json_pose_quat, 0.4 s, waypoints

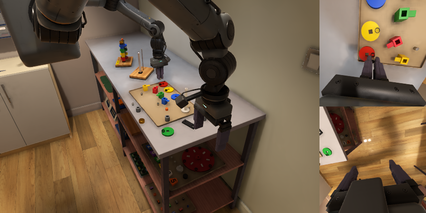R 346 -524 259, 0 0 -100, 0 -100 0, 94. L 538 214 68, 1 -6 -100, -100 2 -1, 10. Base. Camera 26 -896 686, 34 75 -57, 90 -43 -3
{"right": {"position": [0.346, -0.524, 0.259], "rotation": [0.000, -1.000, 0.000, 0.000], "gripper": 0.094}, "left": {"position": [0.538, 0.214, 0.068], "rotation": [0.017, 0.701, -0.713, 0.024], "gripper": 0.010}, "base": [0.000, 0.000, 0.000]}

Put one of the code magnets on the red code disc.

{"left": {"position": [0.538, 0.216, 0.040], "rotation": [0.069, 0.698, -0.709, 0.072], "gripper": 0.000}}
